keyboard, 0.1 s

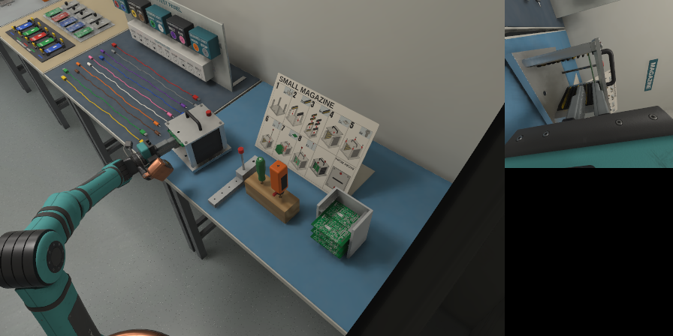R -379 1025 1018, 80 0 61, 0 -100 0, 14. Base. Camera 1142, -6 76 65, 100 8 0

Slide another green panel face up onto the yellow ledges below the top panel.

> d4 w4
